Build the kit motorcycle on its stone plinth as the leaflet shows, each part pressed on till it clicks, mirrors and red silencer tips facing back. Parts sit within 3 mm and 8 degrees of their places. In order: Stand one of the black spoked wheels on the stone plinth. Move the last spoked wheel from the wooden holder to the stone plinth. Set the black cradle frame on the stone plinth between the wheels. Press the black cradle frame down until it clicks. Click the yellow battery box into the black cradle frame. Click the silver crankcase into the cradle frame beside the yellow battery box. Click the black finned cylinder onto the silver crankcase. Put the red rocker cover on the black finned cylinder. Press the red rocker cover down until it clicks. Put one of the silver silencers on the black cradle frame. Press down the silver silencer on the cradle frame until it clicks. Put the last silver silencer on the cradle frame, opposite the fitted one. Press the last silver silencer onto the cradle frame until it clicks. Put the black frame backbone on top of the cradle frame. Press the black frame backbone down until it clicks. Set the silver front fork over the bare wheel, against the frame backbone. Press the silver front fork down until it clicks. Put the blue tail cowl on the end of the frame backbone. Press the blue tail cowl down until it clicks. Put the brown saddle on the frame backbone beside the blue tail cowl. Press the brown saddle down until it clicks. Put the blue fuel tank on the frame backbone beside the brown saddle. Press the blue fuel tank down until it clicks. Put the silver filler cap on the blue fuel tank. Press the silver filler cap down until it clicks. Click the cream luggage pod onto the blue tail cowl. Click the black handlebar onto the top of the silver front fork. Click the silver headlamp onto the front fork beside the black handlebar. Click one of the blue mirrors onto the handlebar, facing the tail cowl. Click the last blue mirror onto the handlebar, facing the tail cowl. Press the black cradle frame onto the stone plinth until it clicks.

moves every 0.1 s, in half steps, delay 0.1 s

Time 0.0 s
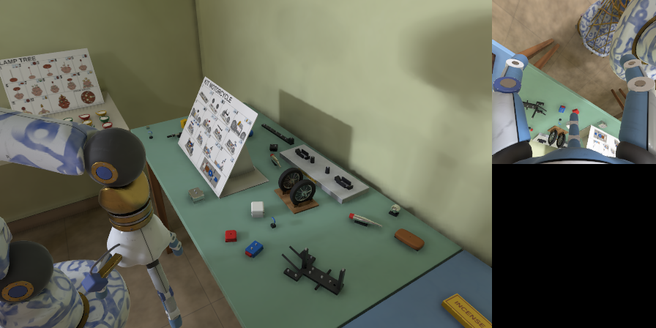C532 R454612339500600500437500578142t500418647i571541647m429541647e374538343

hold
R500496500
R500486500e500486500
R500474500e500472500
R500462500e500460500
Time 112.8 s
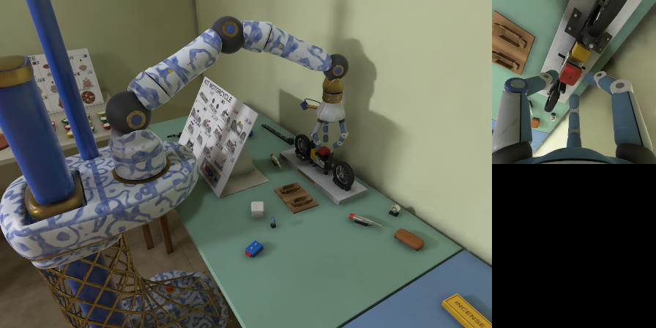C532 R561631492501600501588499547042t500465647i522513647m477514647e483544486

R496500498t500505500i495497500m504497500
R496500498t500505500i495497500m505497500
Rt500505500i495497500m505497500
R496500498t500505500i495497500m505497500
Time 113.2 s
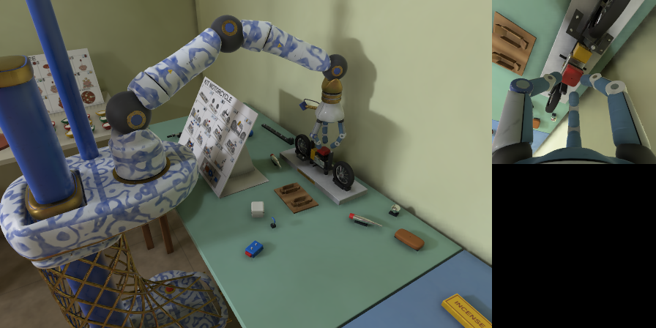C532 R560631491501600501588499548030t500471647i516510647m482510647e483543486

Rt500505500i495497500m505497500
R496500498t500505500i495497500m505497500
R496500498t500505500i495497500m505497500
R496500498t500505500i495497500m505497500
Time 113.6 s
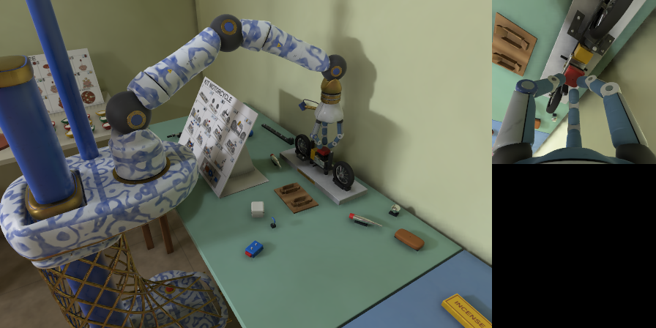C532 R560632491501600501588499547017t500477647i511507647m487507647e483542486

R496500498t500505500i495497500m505497500
Rt500505500i495497499m505497499
Rt500505500m505497499
Rt500505500i497498499m505498499
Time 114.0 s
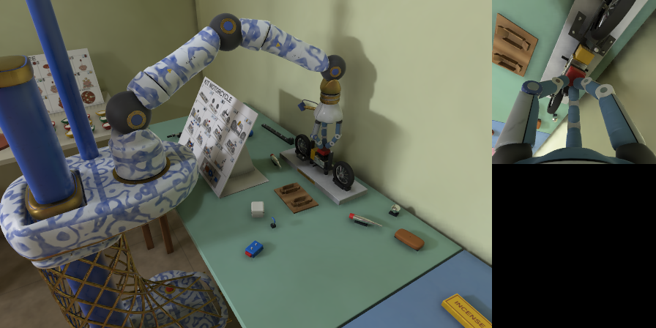C532 R559632491501600501588499547006t500483647i506503647m492504647e482542486

Rt500505500
Rt500505500
Rt500505500m503499499
Rt500505500
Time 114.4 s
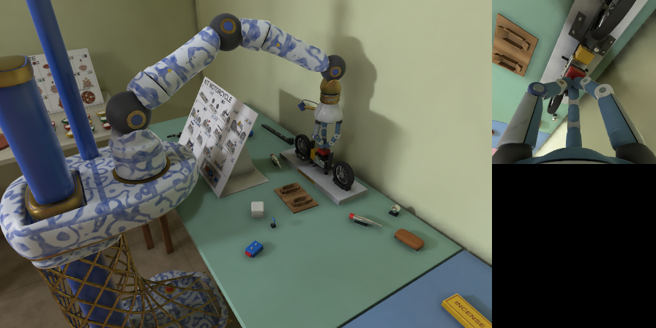C532 R559632491501600501588499547001t500489647i507503648m493503647e482542486

Rt500506500
Rt500503498i495498497m505498497
Rt500505497i492496496m508496496
hold
hold
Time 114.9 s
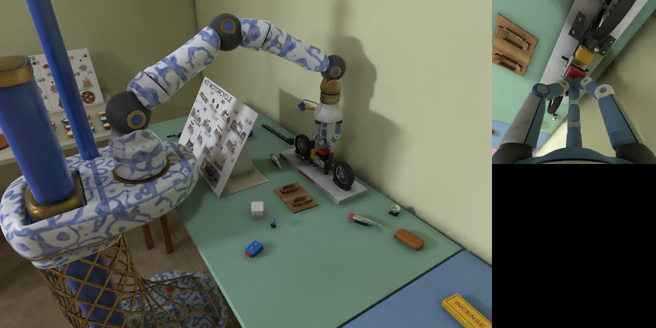C532 R559632491501600501588499547000t500492647i506503648m494503647e482542486

R502506501501498503500
R504512500502498505500
R504516500i493496496m507496496
R500516500i494496496m506496496
R498520499
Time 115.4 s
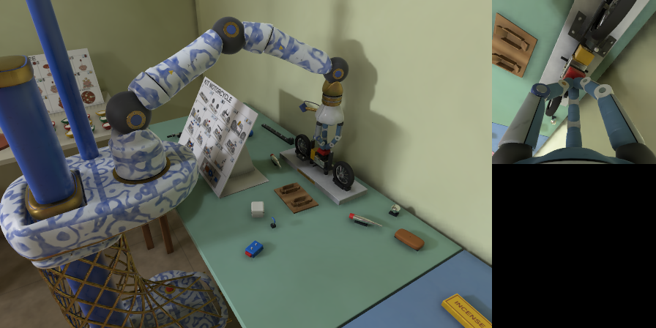C532 R560633491499600501588501548000t500491647i506502647m494503647e484544486

R498524499i494497497m506497497
R498526499t500515492i481490487m519489487
R498528499t500525484i469483474m531483474
Rt500530478i464480464m536480464
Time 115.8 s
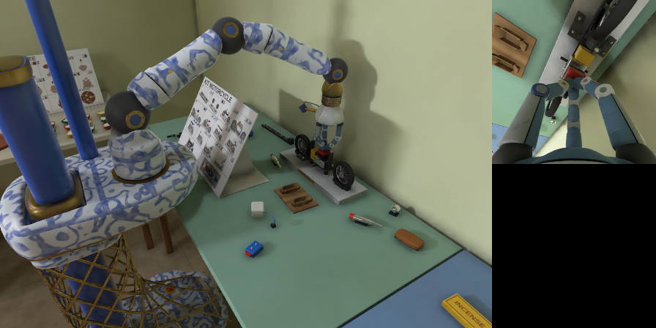C532 R560634491499600502588500548000t500493646i506502647m494503646e484544486

R500528500i464480465m536480465
Rt500528479
Rm535480466
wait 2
R498520499t500525482i468482470m532482470
R498510499t500511492i483491486m517491486
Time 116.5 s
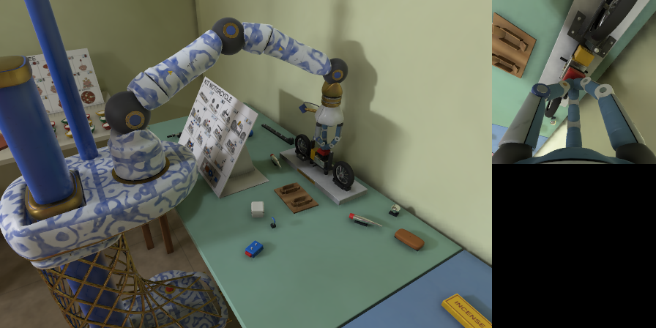C532 R560634491499600502588500548000t500494646i505502646m495502646e484544485

R498502499t500495499i503502498m497502498
R498492499t500489501i510507501m489507501
R500480500
R500472500m492505502
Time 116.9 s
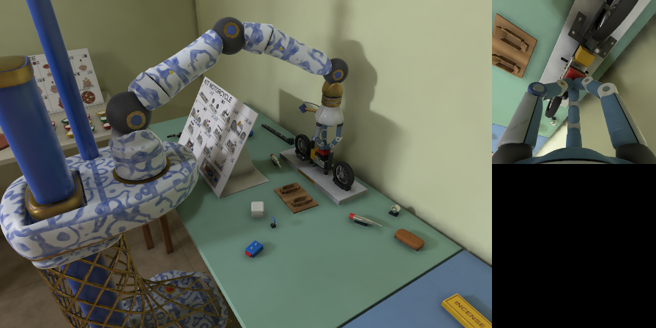C532 R559633491498600502588501548003t500489645i508504645m492504645e484544485

R497476501
R492480503t500499500
R473488510500504500500i501500500e477480516
R452500517500506500500
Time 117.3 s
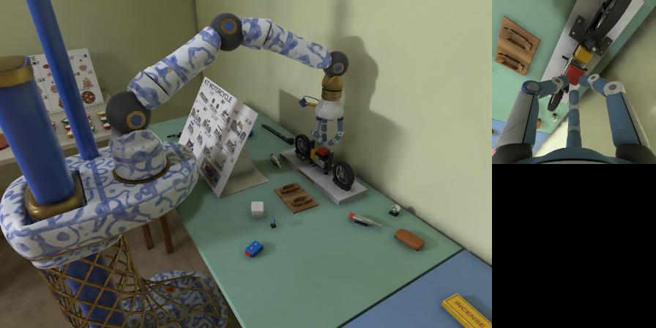C532 R558628492499600502588500548019t500482647i515509647m485509647e481540486

R427520528500510500500
R406538535500512500500
R393550540500514500500
R390556541498514499500
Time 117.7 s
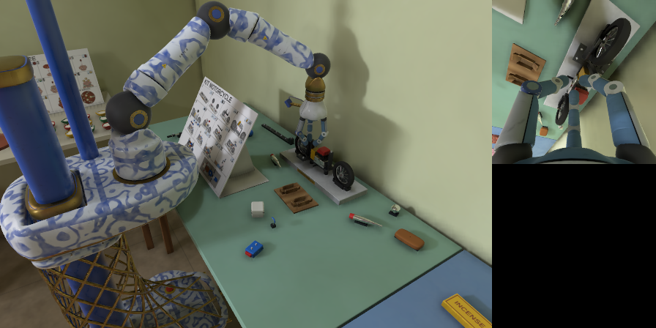C532 R545632497499600502591500542020t500482646i515509647m484509647e472534491

R391560539498514499500e441486541
R398560538498514499500
R415554531499512502500
R436546523499508502500
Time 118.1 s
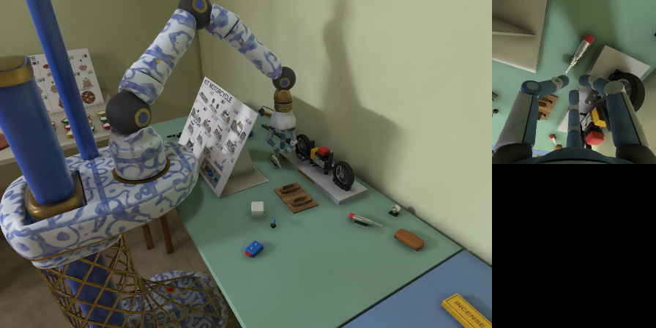C532 R522645505501600501595499533020t500482646i516509647m484509647e460530499

R463532513
R483520508500502500500
hold
R500502500
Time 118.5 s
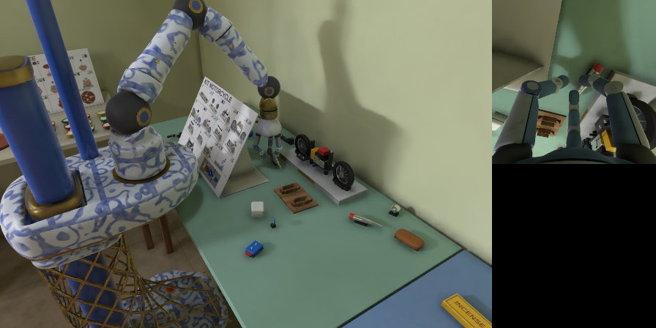C532 R513652508500600501596500529020t500482646i516509647m484509647e457531502

hold
hold
Rt500499500i504503499m496502499
Ri509505503m490505503
Ri510506503m490506503
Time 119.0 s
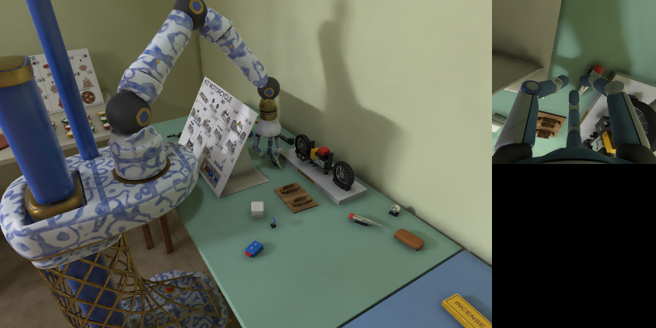C532 R513652508500600501596500529022t500482646i517510646m483510646e457531502

Ri510506503m490506503
Ri510506502m490506502
Ri510506502m490506502
Ri510506501m490506501
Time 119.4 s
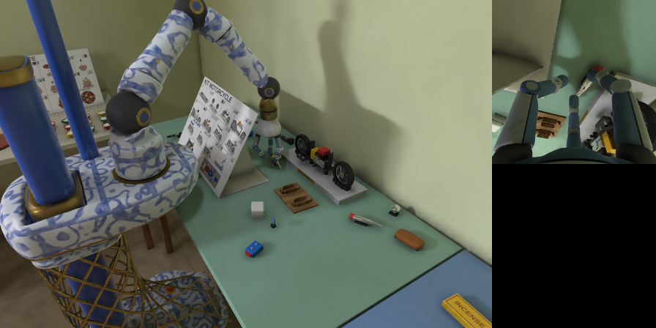C532 R513652508500600501596500529044t500481646i531518651m469518650e457531502

Ri509505500m491505500
Ri508504500m492505500
Ri508504499m492505499
Ri508504499m492505499
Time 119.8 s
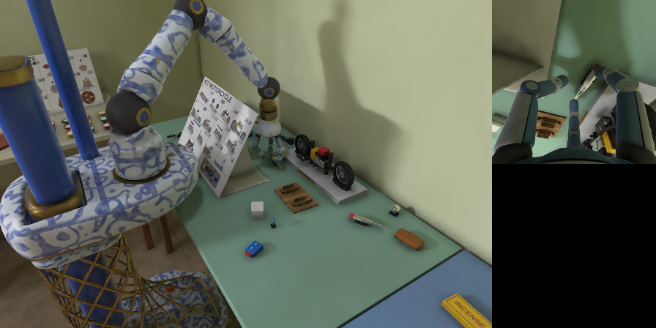C532 R513652508500600501596500529059t500481646i540523651m459524651e457531502

Ri507504499m493504499
Ri504503498m496502498
Ri507505498m492504498
Ri508505498m492504498
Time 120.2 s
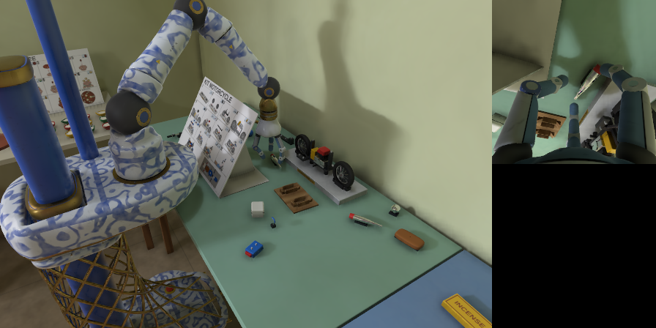C532 R513652508500600501596500529069t500481646i547527649m452528649e457531502

Ri509505498m491505498
Ri508504498m493504498
Rm495503499
hold
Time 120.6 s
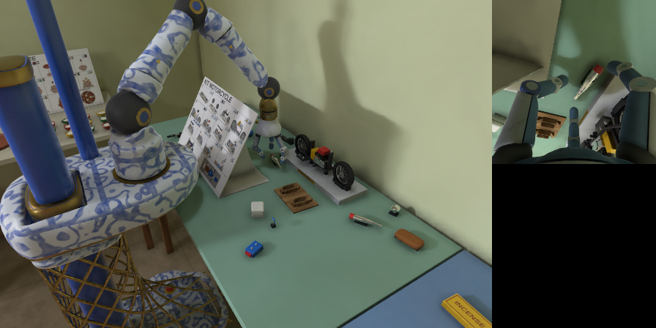C532 R513652508500600501596500529083t500481646i556532647m444532647e457531502

hold
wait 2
R501508498
R502516496
R502526496499500502500
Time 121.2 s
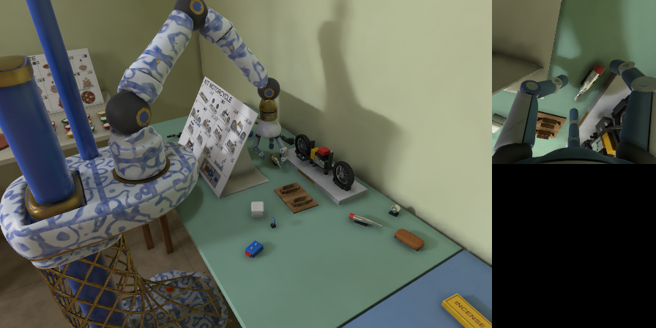C532 R513653508500600501596500529085t500481646i558533646m442533647e457531502

R501532498
R500528500
R498516499
R499506497
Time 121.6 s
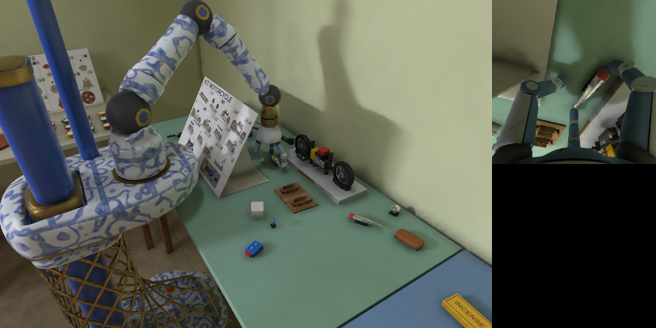C532 R513659508499600501596501529085t500481646i558533646m442533647e460535503

hold
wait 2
Ri494497501m506497501
hold
Ri494497501m506497501
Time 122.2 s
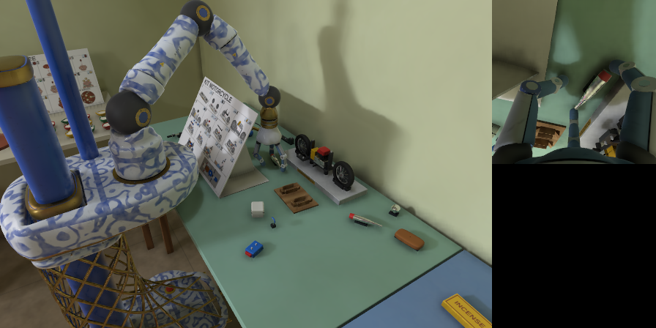C532 R513659508499600501596500529082t500481646i556532647m444532647e461535503

Ri495497500m504498500
Ri495497500m504498500
Ri494497500m504498500
Ri493498500
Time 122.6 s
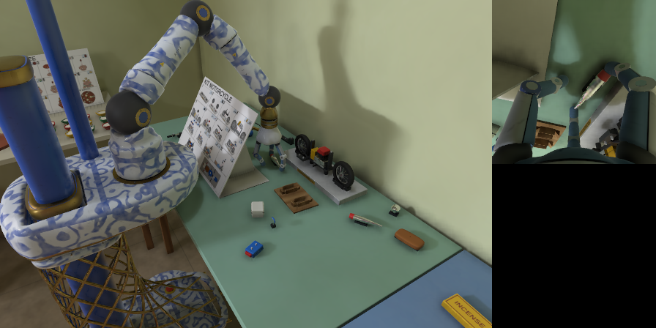C532 R513659508499600501596500529077t500481646i552529647m447530647e461535503

Ri493499500
Ri492500500
Ri492500500
hold
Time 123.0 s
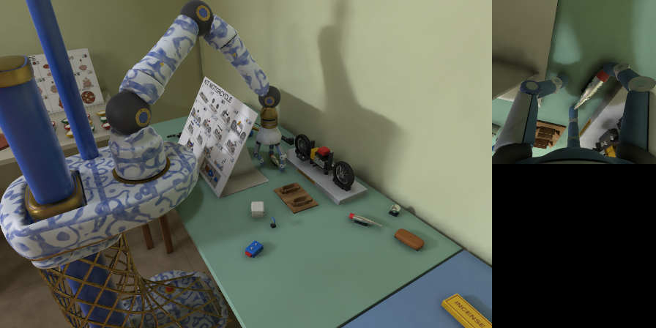C532 R513659508499600501596500529076t500481646i551529647m446529647e461535503

hold
R500490500
R501480498
R508462497500498500500
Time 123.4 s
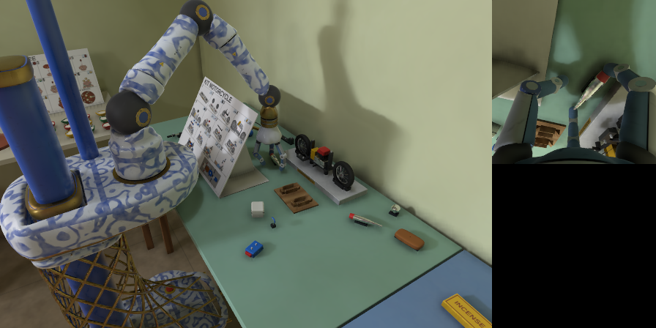C532 R513658508499600501596500529076t500481646i550529647m446529647e461535503

R519448493501496498500
R536442484501492498500
R556444475501486498500e511488481
R574458469501482498500
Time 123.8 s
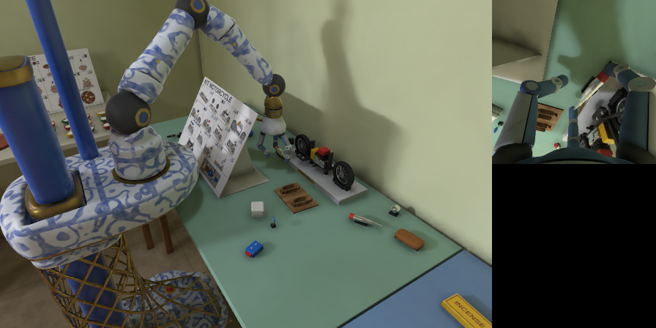C532 R520646505501600502594499534076t500481646i550529647m446529647e460529499

R582476466502480496500
R573492468502484496500
R553500476501488498500
R530502488499492497500
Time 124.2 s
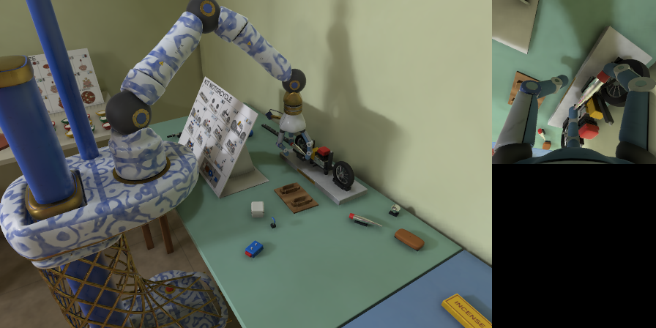C532 R535643499502600503589497545076t500481646i550529647m446529647e469532494

R514506493
hold
hold
hold
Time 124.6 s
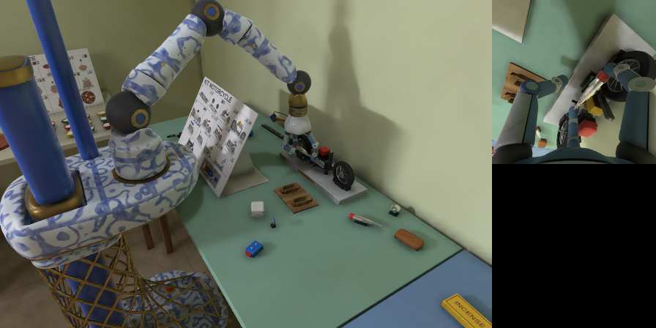C532 R537644498503600502588497547076t500481646i550529647m446529647e470533494

R500504500501498498500
R501510498501496498500
R501512498
R501508498
R500506500501500498500
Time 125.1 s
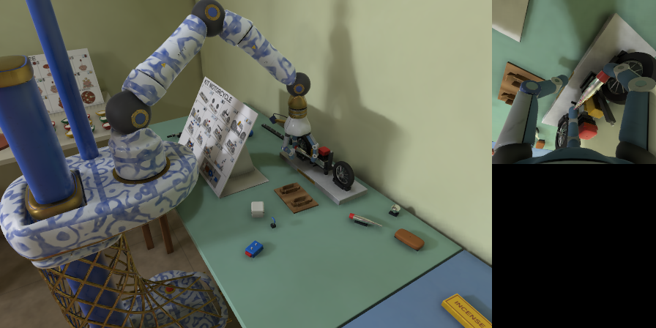C532 R537646498504600503587496548076t500481646i550529647m446529647e471534494

R498506499
R500506500
R500506500
R500504500
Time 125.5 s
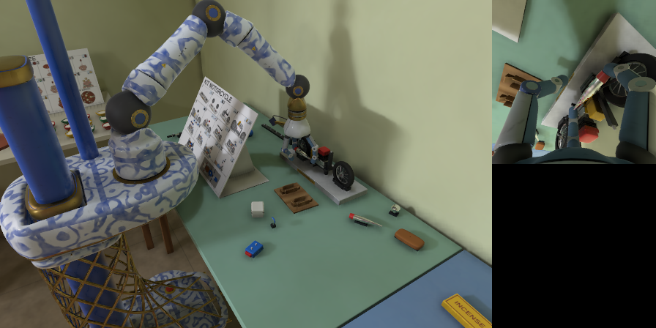C532 R537647498504600503587495548076t500481646i550529647m446529647e471534494

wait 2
Ri506504499m496502500
Rm495503499
Ri506504499m495503499
Ri504502499m496503499
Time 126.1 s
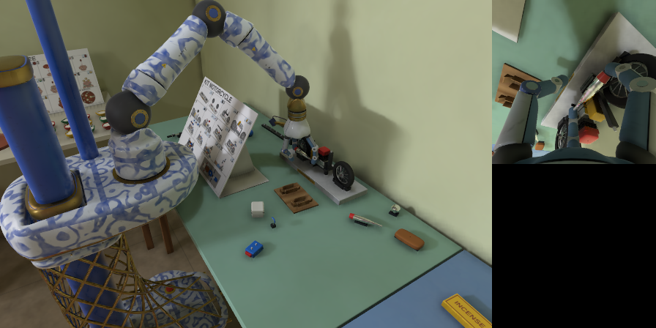C532 R537648498504600503587495548082t500481646i554532646m442531647e471534494

Ri502501500m498502500
Rm499502500
Ri501500501m500501500
R500500500m501501500
Ri501500500
Ri502500500
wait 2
R500490500i501501500
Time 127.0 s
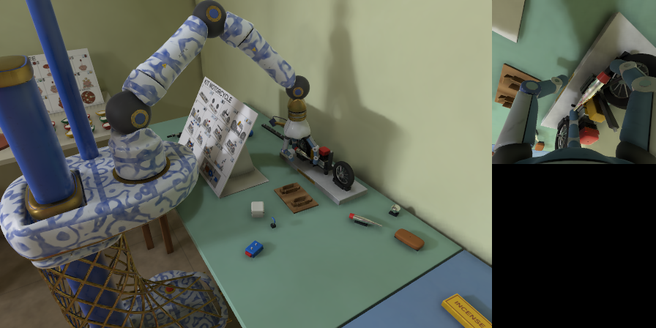C532 R537648498504600503587495548088t500481646i559534646m440534646e471534494

R500480500
R500468500
R500462500
R501474498
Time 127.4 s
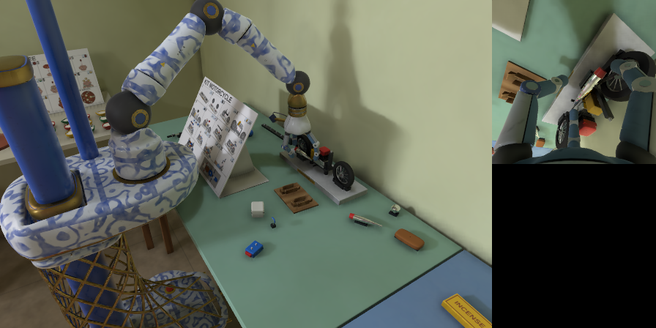C532 R537642498504600503587495548088t500481646i559534646m440534646e469531493

R500490500
hold
hold
R500494500t500502500i497498500m503498500
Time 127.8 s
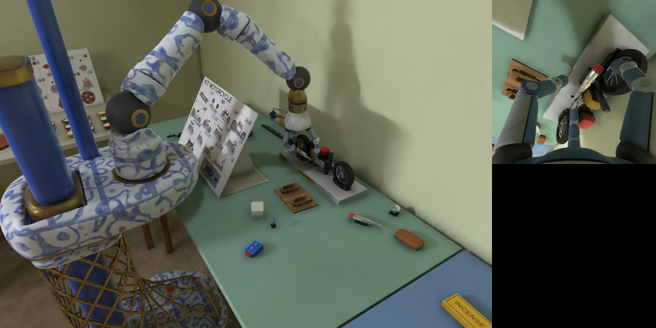C532 R537641498504600503587495548088t500481646i559534646m440534646e469531492

R500486500t500505500i495497500m505497500
R502476501
R504468502t500505500i495497500m505497500
R510462507t500505500i495497500m505497500
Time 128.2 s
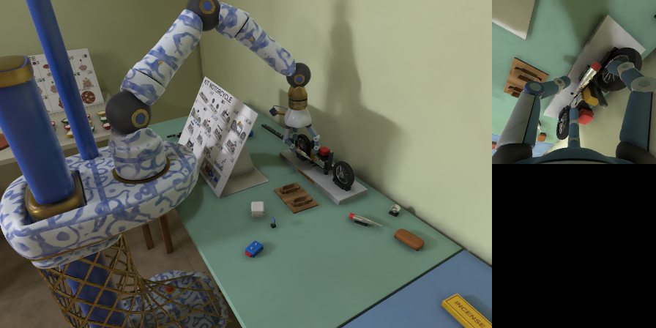C532 R538636498504600503587495548077t500486647i554532646m445532646e467529492

R516462514503502499500t500505500i495497500m505497500
R519472520t500505500i495497500m505497500
R521482521501502498500t500505500i495497500m505497500e500510509
R518488517501500498500t500505500i495497500m505497500e502510510
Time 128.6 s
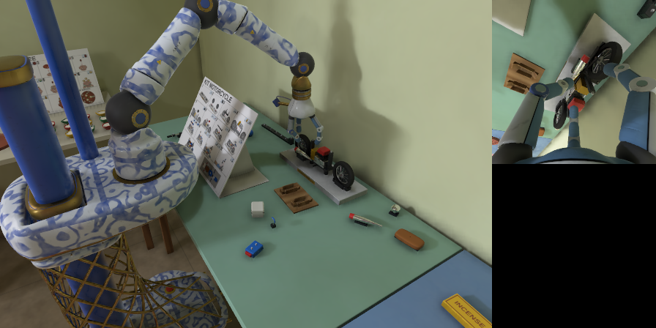C532 R541630501505600504588494547064t500492647i548528646m451528646e467529492

R513492510502500496500i495497500m505497500
R507496503i495497500m505497500
Ri495497500m505497500
Ri495497500m505497500
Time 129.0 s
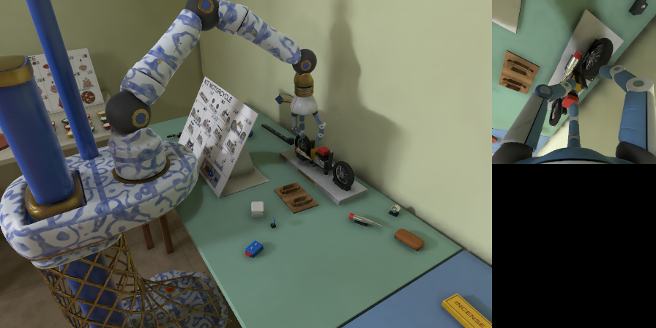C532 R543629503507600505588492547054t500496647i544525646m456525646e467529493

Ri496497500m504498500
Ri496497500m504498500
Ri496497500m504498500
Ri496498500m504498500
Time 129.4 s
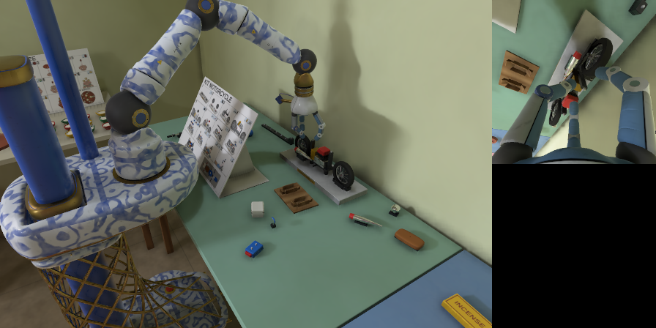C532 R543629503507600505588492547047t500496647i539522646m461523646e467529493

Ri496498500m504498500
Ri496498500m504498500
Ri496498500m504498500
Ri496498500m504498500
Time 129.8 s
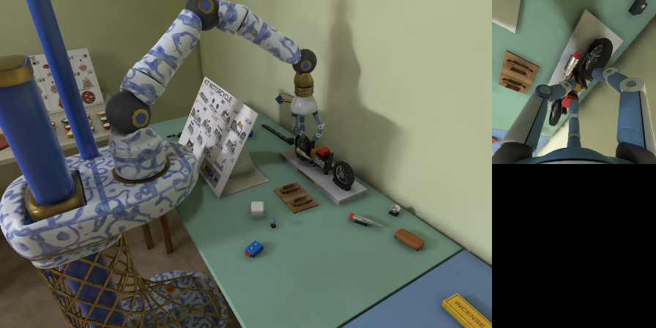C532 R543629503507600505588492547039t500496647i534519646m466520646e467529493

Ri496498500m504498500
Ri496498500m504497500
Ri496498500m504497500
Ri496498500m504498500
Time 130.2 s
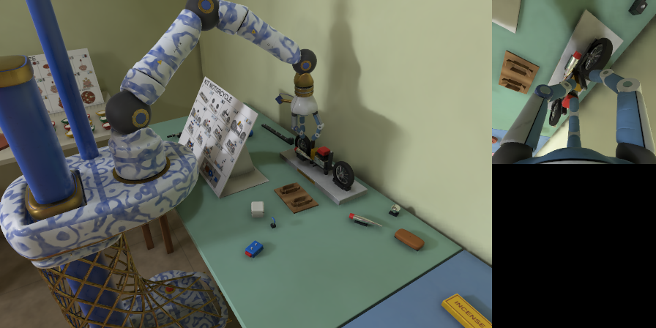C532 R543629503507600505588492547034t500496647i530517646m469518646e467529493

Ri496498500m504498500
Ri496498500m504498500
Ri496498500m504498500
Ri496498500m504498500
